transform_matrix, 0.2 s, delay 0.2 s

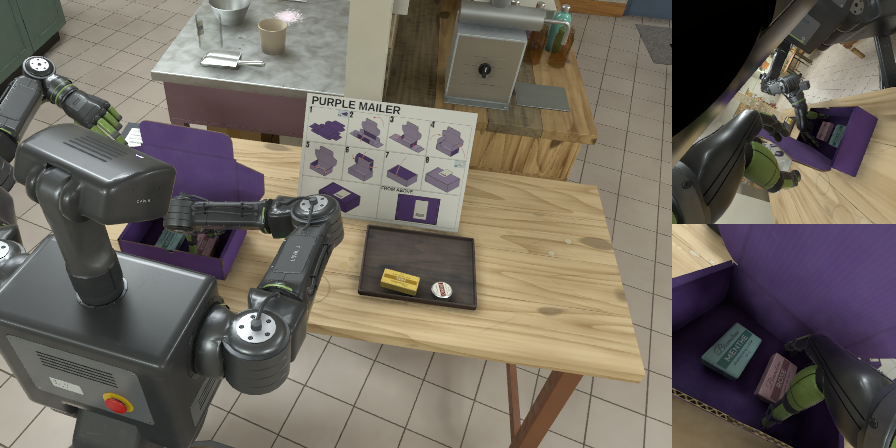R 457 101 27, 1 0 -100, 99 11 1, 96, tips 15 -13 123, 23 106 124, 6 107 126, -10 40 63, -21 39 58. L 518 326 215, 15 -53 -83, 48 78 -41, 55, tips 15 -12 124, 24 -82 125, 7 -82 125, -10 -40 67, -21 -39 59. Base. Camera -393 -429 1051, 69 17 -70, 28 -96 5
right matrix: -0.105 0.994 0.006 0.457 0.994 0.105 -0.005 0.101 -0.005 0.005 -1.000 0.027; gripper: 0.096; thumb: 0.015 -0.013 0.123; index: 0.023 0.106 0.124; middle: 0.006 0.107 0.126; ring: -0.010 0.040 0.063; little: -0.021 0.039 0.058
left matrix: -0.865 0.478 0.152 0.518 0.336 0.778 -0.531 0.326 -0.372 -0.408 -0.833 0.215; gripper: 0.055; thumb: 0.015 -0.012 0.124; index: 0.024 -0.082 0.125; middle: 0.007 -0.082 0.125; ring: -0.010 -0.040 0.067; little: -0.021 -0.039 0.059
base: 0.000 0.000 0.000

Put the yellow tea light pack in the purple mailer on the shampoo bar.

right matrix: -0.105 0.994 0.006 0.458 0.994 0.105 -0.005 0.101 -0.006 0.006 -1.000 0.044; thumb: 0.015 -0.012 0.123; middle: 0.006 0.107 0.125; ring: -0.010 0.040 0.066; little: -0.021 0.039 0.059
left matrix: -0.865 0.478 0.152 0.519 0.337 0.778 -0.530 0.326 -0.371 -0.407 -0.834 0.216; index: 0.024 -0.081 0.125; middle: 0.007 -0.082 0.126
